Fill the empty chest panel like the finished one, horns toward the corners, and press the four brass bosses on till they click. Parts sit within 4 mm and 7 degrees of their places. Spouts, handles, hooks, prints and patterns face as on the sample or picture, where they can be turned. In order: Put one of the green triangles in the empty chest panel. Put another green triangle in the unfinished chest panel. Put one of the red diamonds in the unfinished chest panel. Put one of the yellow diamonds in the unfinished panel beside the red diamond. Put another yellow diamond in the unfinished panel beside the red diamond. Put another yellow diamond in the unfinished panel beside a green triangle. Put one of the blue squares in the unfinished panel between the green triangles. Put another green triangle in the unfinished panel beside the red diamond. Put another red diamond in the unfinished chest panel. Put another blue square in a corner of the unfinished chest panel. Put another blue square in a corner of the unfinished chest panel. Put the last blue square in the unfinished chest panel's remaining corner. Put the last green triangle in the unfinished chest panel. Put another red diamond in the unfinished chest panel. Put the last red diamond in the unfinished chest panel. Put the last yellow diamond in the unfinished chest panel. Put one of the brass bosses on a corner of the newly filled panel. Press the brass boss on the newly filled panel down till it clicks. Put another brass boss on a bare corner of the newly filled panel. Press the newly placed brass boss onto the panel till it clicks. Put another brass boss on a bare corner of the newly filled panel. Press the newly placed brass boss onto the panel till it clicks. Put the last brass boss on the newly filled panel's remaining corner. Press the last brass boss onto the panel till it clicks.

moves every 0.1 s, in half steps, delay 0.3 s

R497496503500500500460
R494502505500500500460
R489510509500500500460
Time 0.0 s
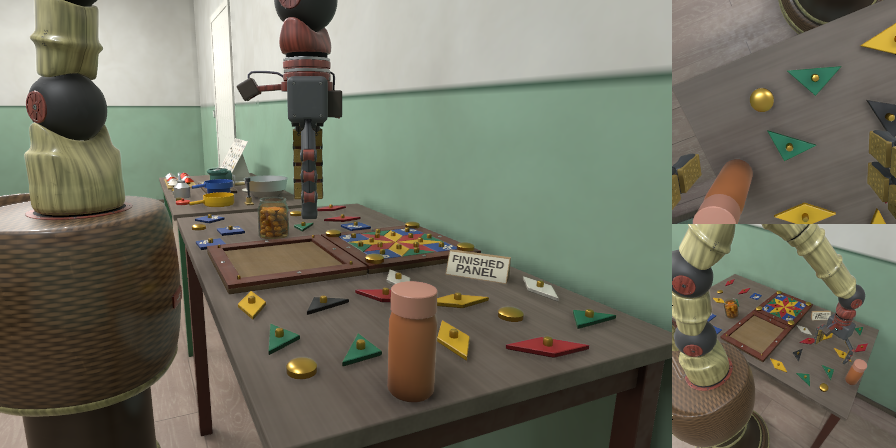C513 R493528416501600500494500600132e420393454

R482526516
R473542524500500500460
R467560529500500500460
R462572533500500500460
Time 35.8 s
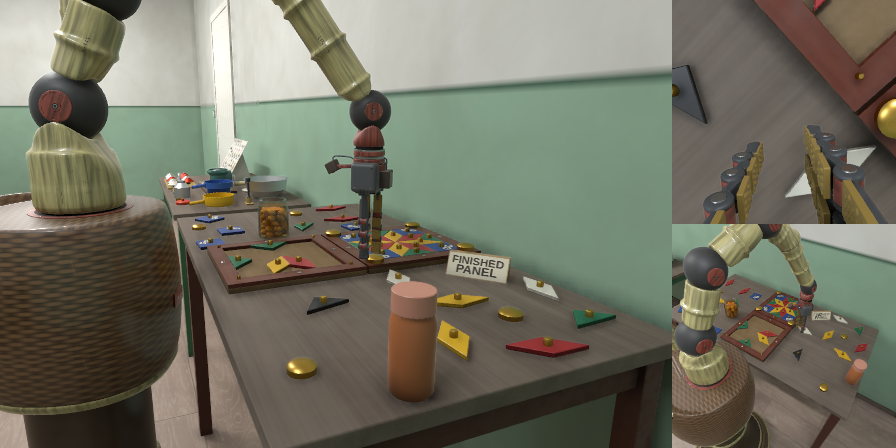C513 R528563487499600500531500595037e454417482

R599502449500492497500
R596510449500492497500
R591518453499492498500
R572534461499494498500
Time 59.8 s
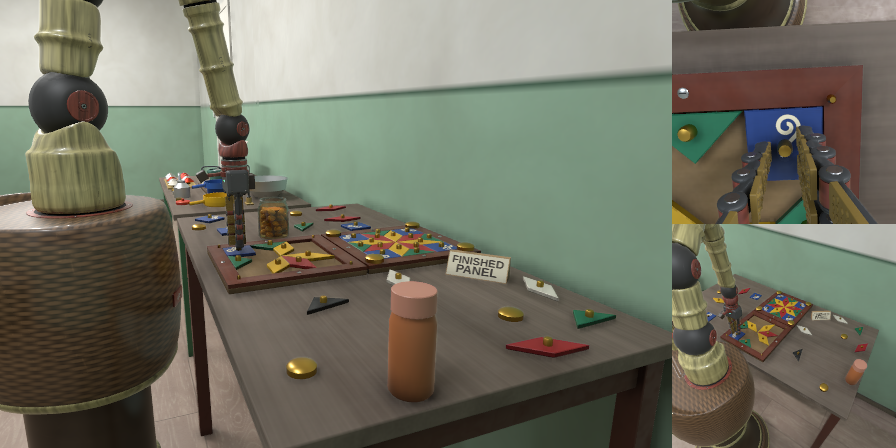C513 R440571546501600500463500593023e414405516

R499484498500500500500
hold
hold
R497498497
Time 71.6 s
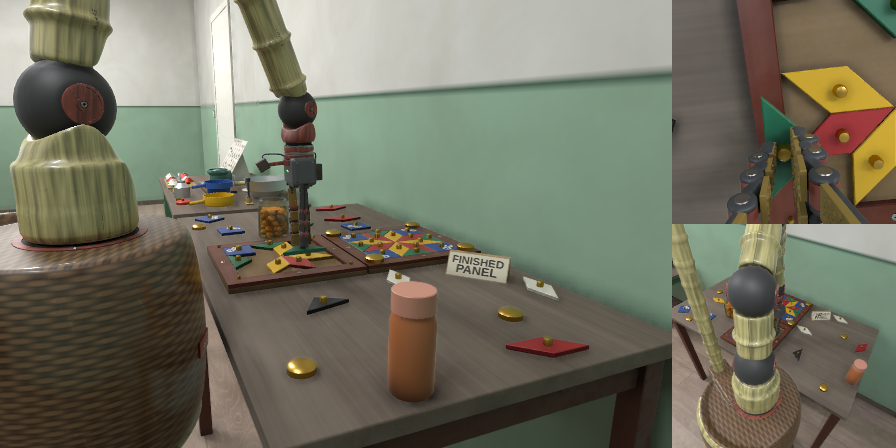C513 R481565508502600500470501595012e444407469

hold
hold
hold
hold
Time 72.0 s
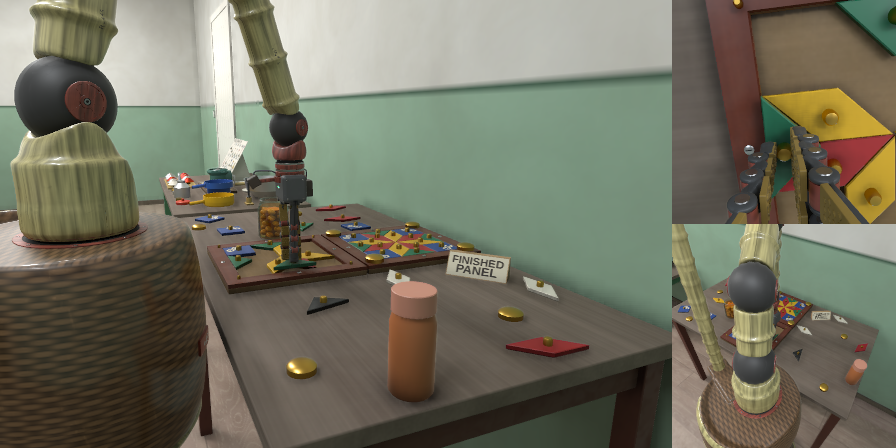C513 R479572509501600500470500595012e446410472

R502496499
R502496499
R502496499
hold
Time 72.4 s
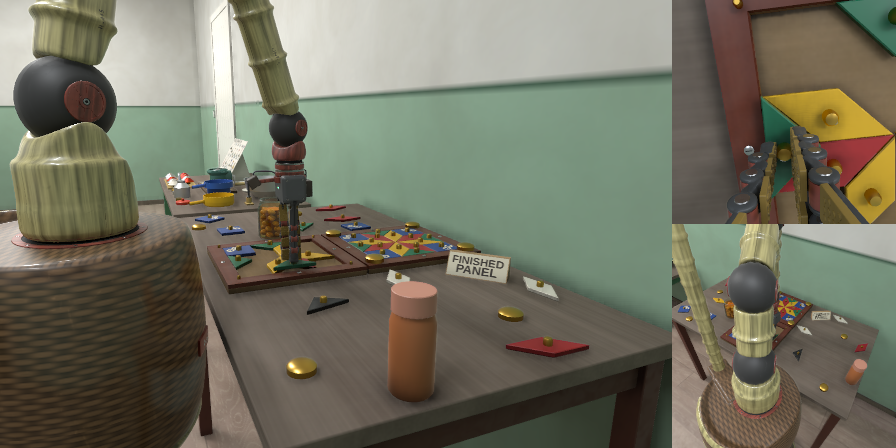C513 R479572509501600500470500595012e446410472

hold
hold
R499500498500496500500
R499506498501494502500
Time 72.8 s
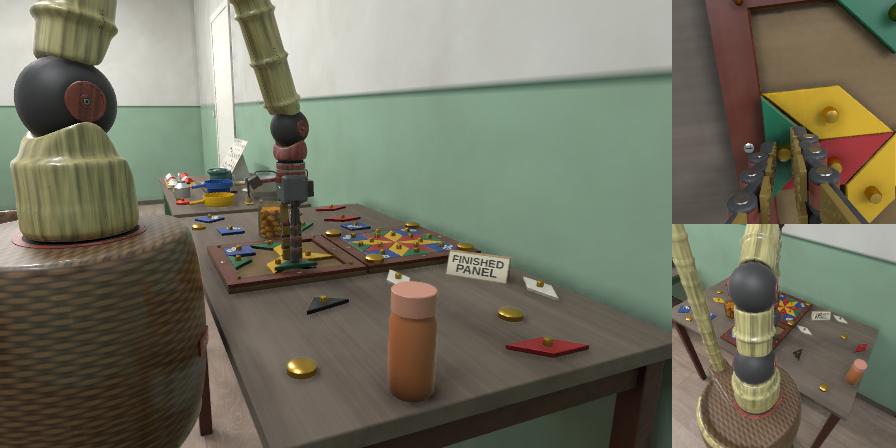C513 R479572509501600500470500595012e446410472

R499510498
R499510498500498500500
R499510498
R497508497500500500510
R497504497
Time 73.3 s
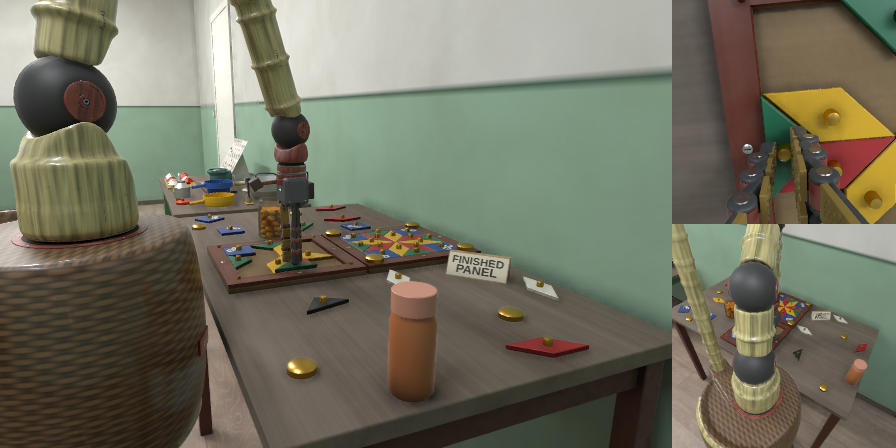C513 R479574509500600501467500594012e448411473

R497500497502500499500
hold
hold
R499496498
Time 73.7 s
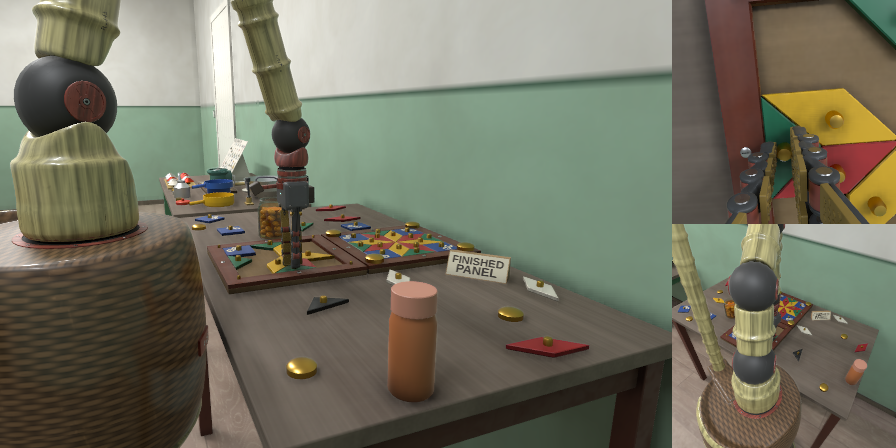C513 R479576509500600500467500594016e448413474

R499494498
R499482498
R502468496500500500514
R515448484
R533438468
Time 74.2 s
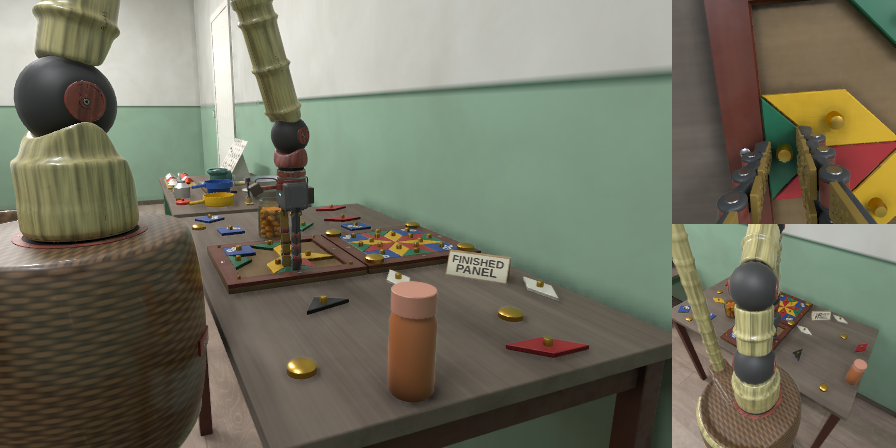C513 R479575509501600501467500594022e448412473

R559444452
R575464437
R586482431
R587490430
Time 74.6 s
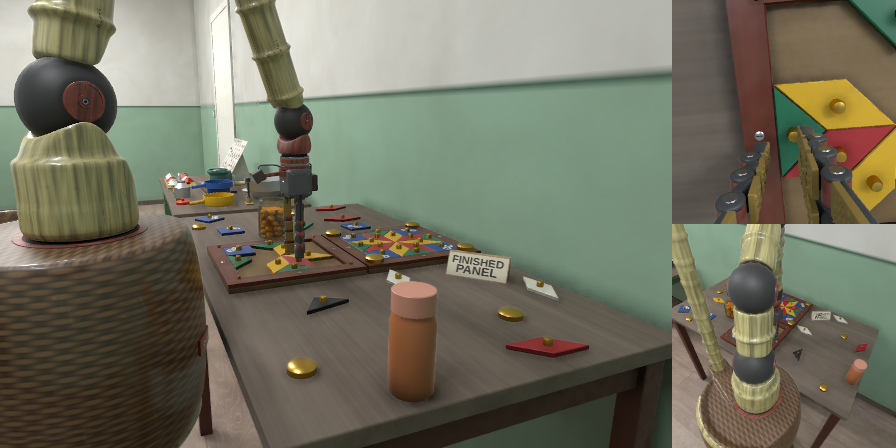C513 R486564504501600501467499594035e447405464

R586496428
R585498427
R587498427
R587498427
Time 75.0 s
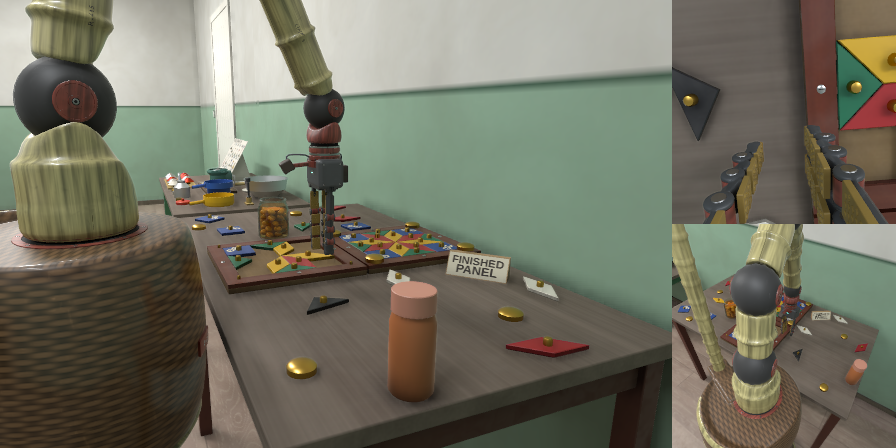C513 R504562489500600501467499594037e455405456

R587498427
R586498428
R586498428
R587498427
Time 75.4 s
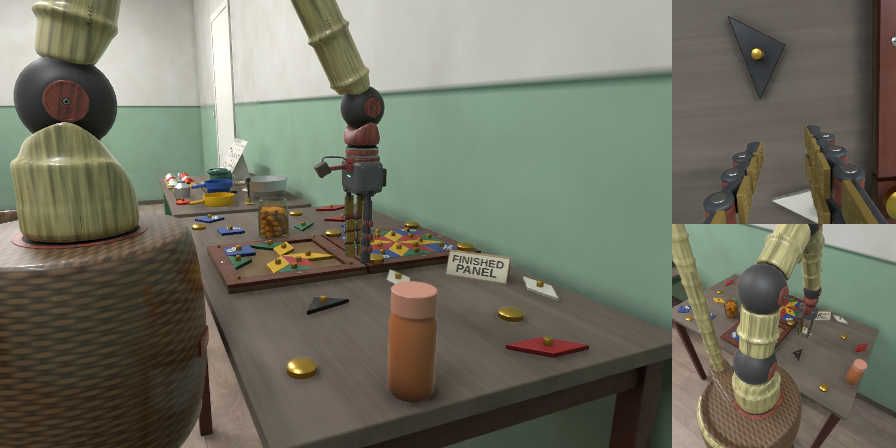C513 R520562476500600501467499594037e464408449

R589498428
R587498430
R586498428
R586496428
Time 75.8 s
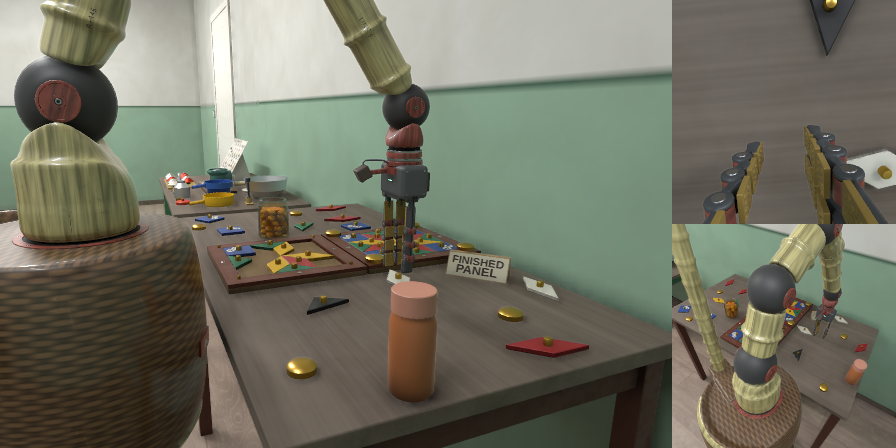C513 R541562459500600501467499594037e474413441

R586498428
R586498428
R586500428
R586502428
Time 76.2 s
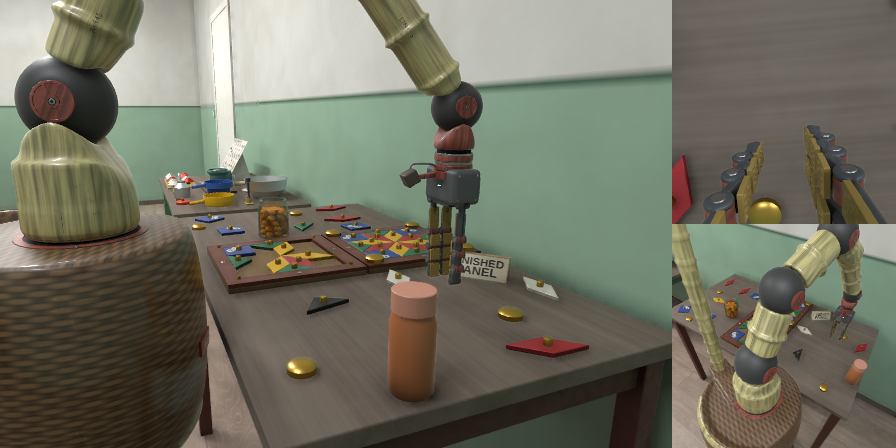C513 R557562446500600501467499594037e484419434

R583512431
R578524435
R562540449
R539548466
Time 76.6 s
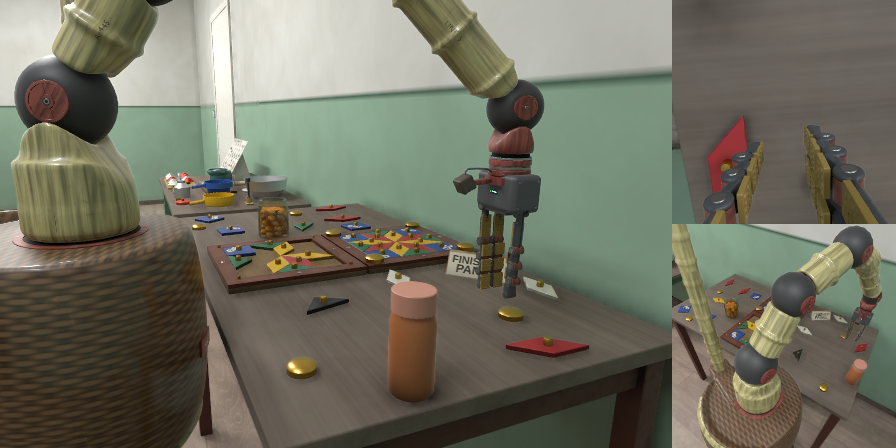C513 R577563429500600501467499594036e494429427

R517542483
R503528495
R497514500
hold
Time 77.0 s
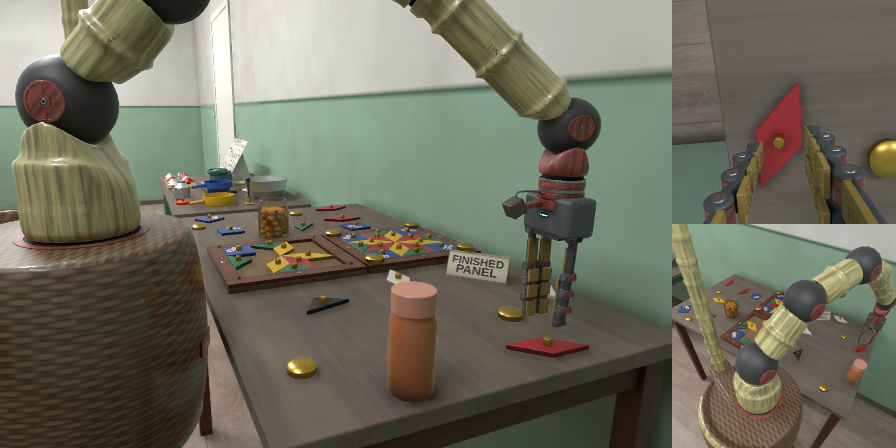C513 R587571421500600501467499594036e502440423

R498498501
hold
R497498500
R496504501
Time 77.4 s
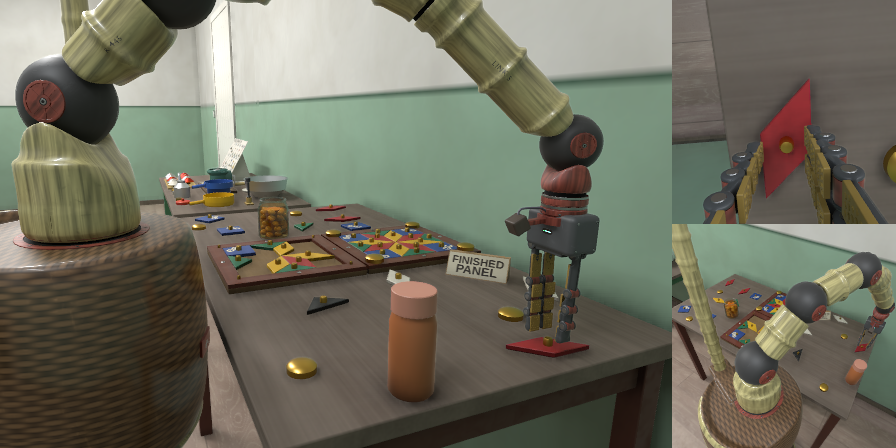C513 R587575421501600500467500594036e502441423

R494512502500500500481
R497516503
R498512501
R499504498
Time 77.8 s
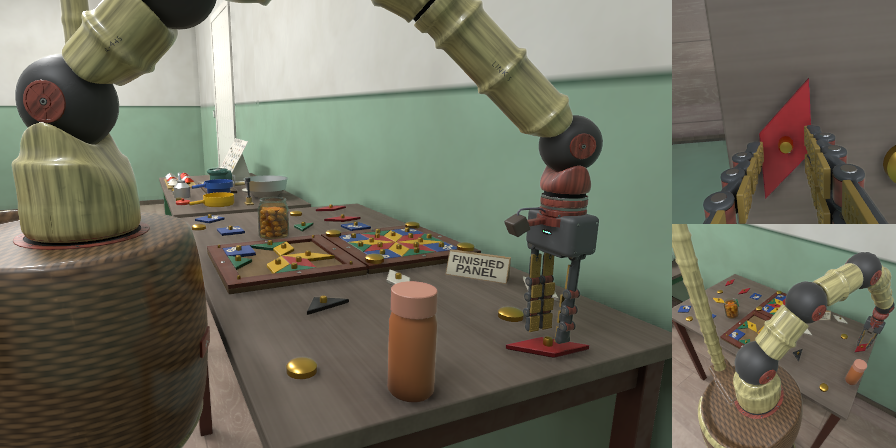C513 R587576421501600500467500594037e503442423

hold
hold
R497496500500500500478
hold
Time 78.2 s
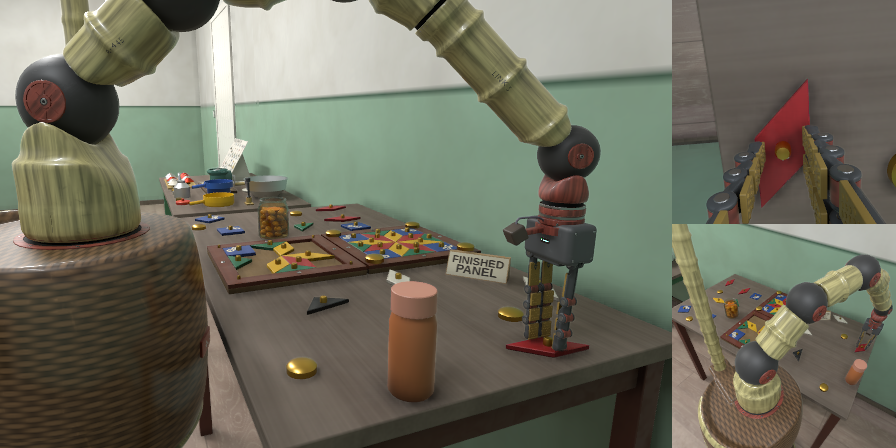C513 R587578422501600500467500594026e503443423

hold
hold
R499494498
R499482498
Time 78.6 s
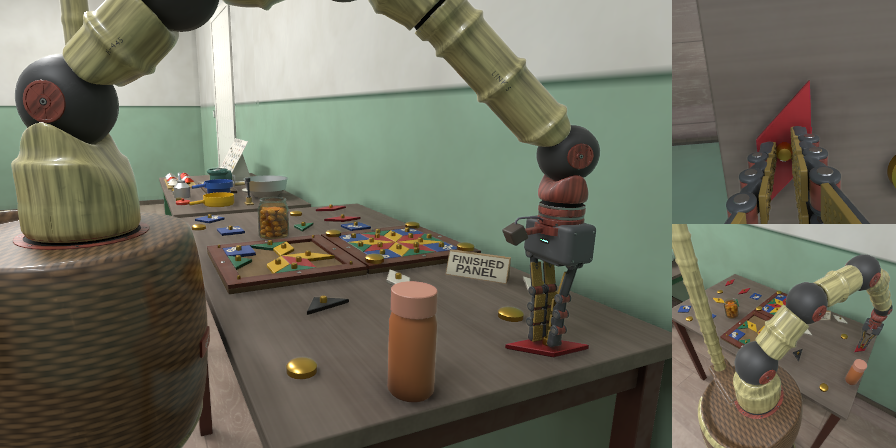C513 R587578422501600500467500594013e503444423

R497464500
R487436506500498500500
R472418516500496500500
R449420536500492500500
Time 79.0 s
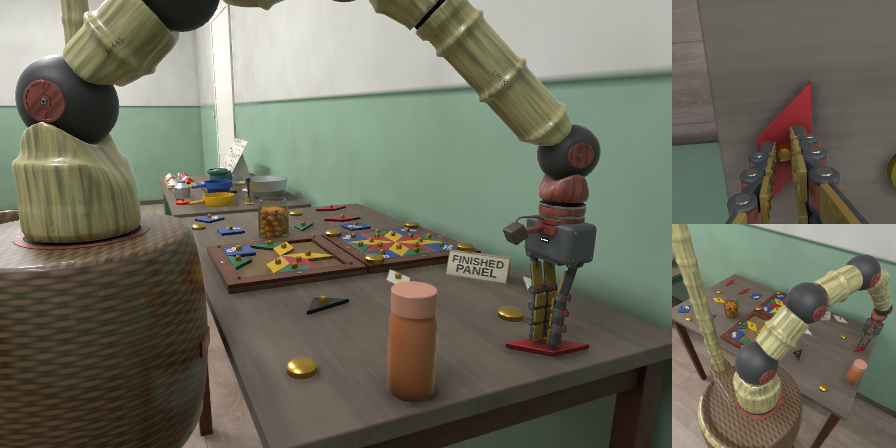C513 R587577422501600500467500594012e502441423

R427438553500488500500
R412464563500486503500
R409480569500484503500
R406492568500482503500
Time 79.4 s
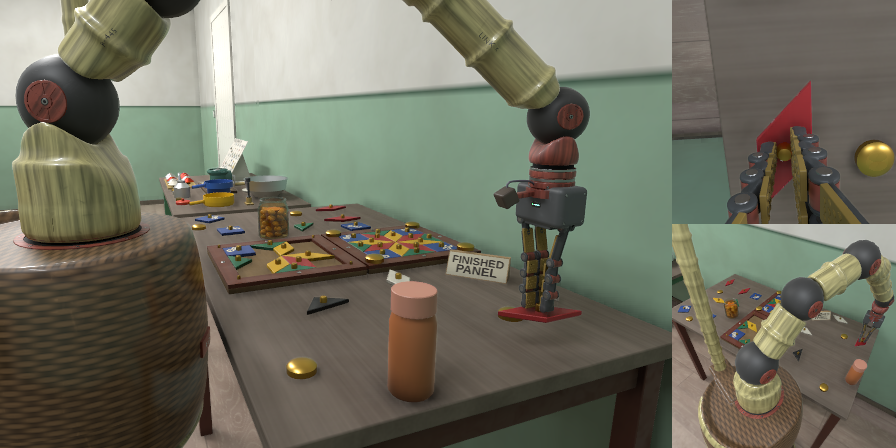C513 R580562427502600500463501593012e492427427

R407496567501482502500
R404498567501484502500
R404496567501484502500
R406496568501484502500
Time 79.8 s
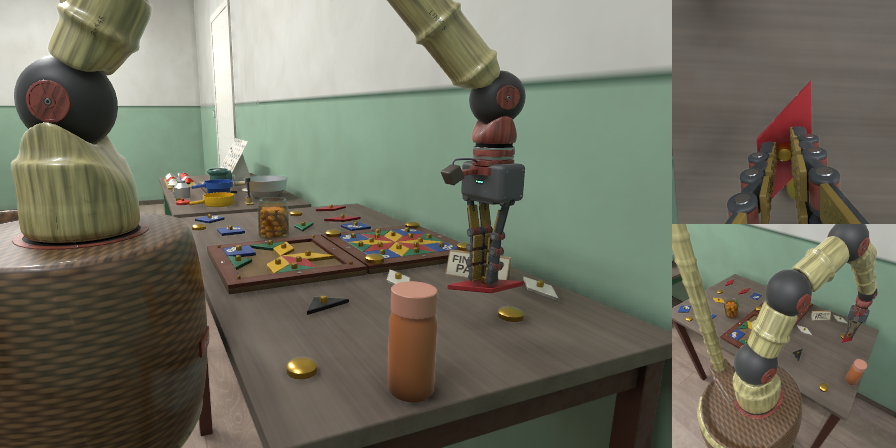C513 R561558442501600499452501588012e481417434

R406498568501484502500
R407498567501484502500
R406496566501484502500
R406496566501484502500
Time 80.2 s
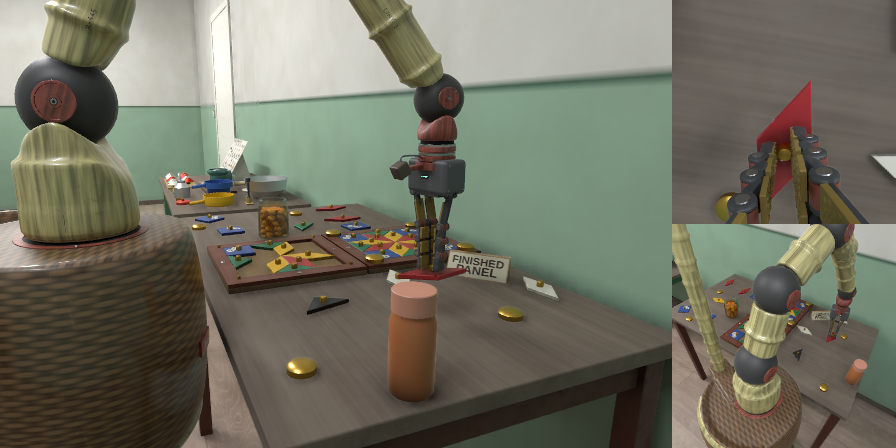C513 R542558457501600500442501582012e471410441

R404496567501484502500
R406498568501482502500
R407498567501482502500
R407498567503484503500
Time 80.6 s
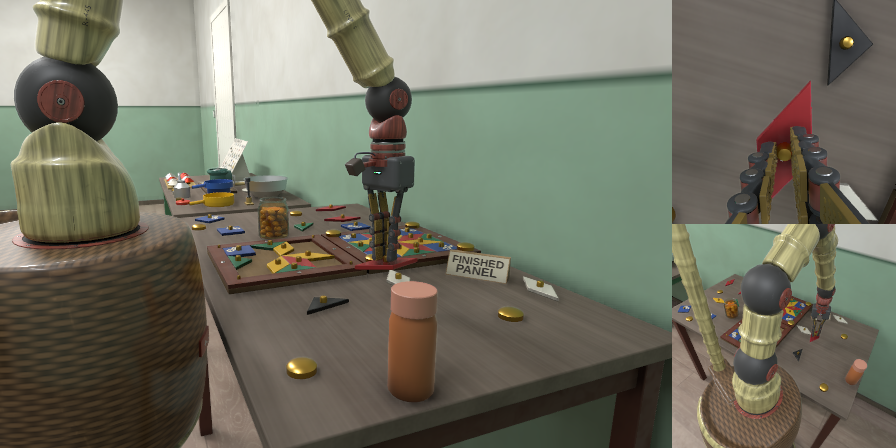C513 R520558473502600499432501573012e461406448

R406496568503484503500
R406496568501484502500
R406496568501484502500
R407496570501484502500
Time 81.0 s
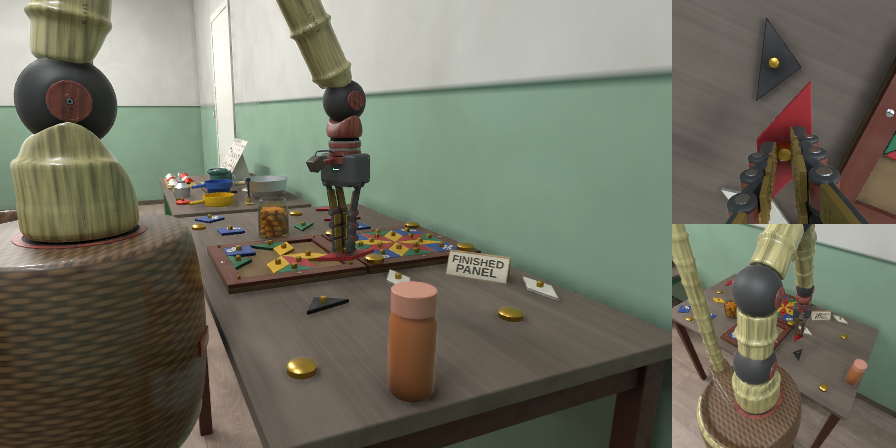C513 R504559486501600500425501566012e451403455

R409498569503484503500
R407500567503484503500
R406502568501484502500
R409512569501484502500
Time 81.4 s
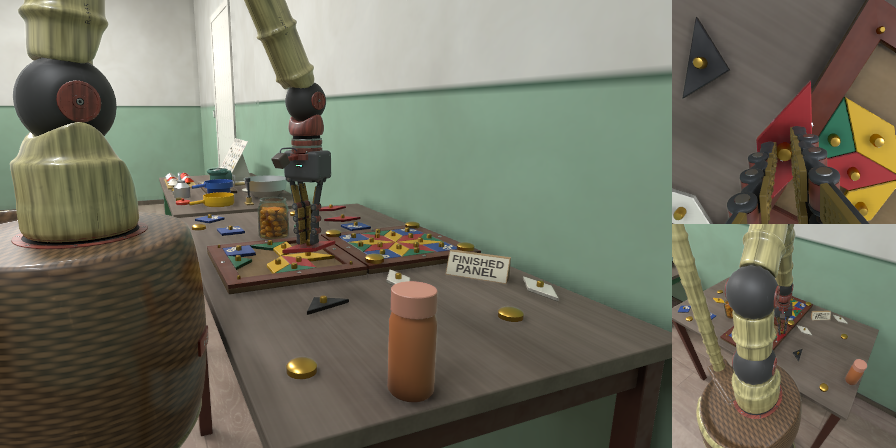C513 R482559503501600500416501555012e441402461

R413526565501486502500
R433542550503488503500
R455552534503492503500
R476546515
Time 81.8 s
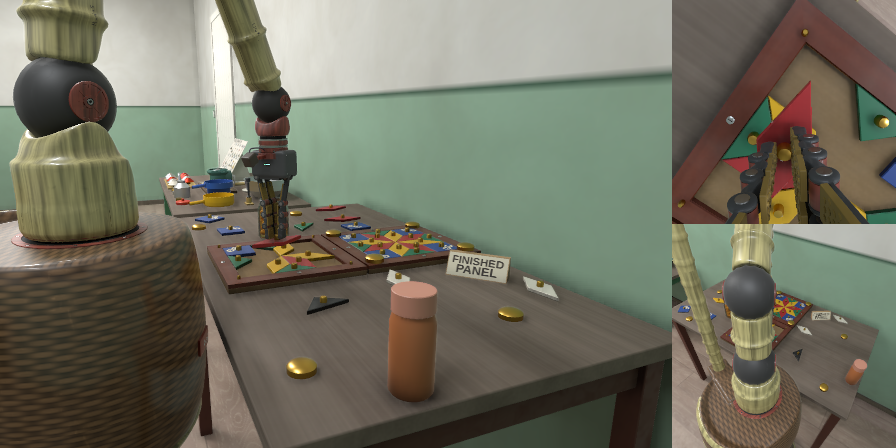C513 R466561516501600500411501546012e434404470

R491532505503498500500
R496514498
R499502498
hold
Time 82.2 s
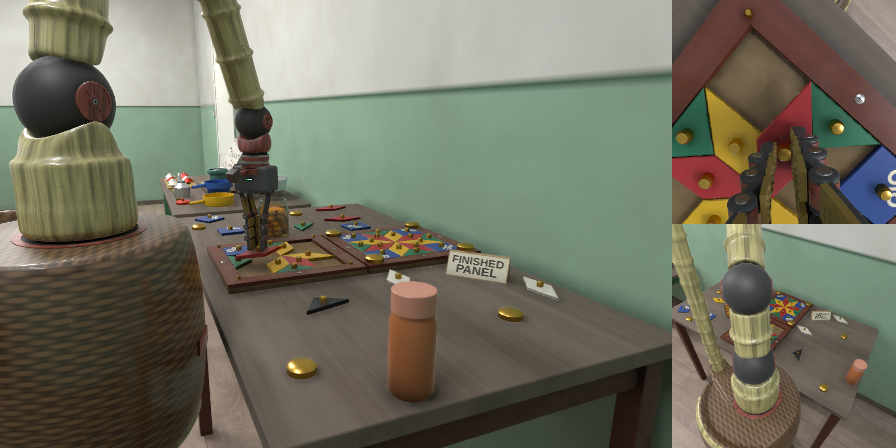C513 R457571522500600500409500541012e434410478

hold
R500500500500498500500
R500504500500496500500
R499508498
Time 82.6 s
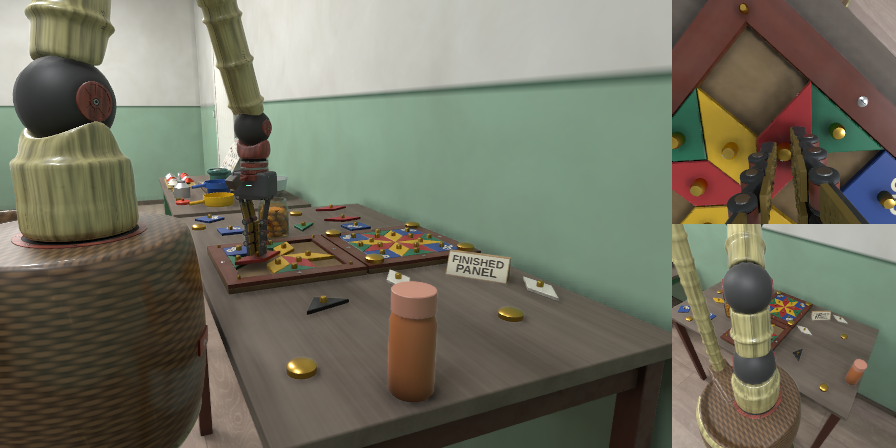C513 R457572522500600501409500541012e434410478

R497510497
R497510497
R499508498500500500510
R499504498
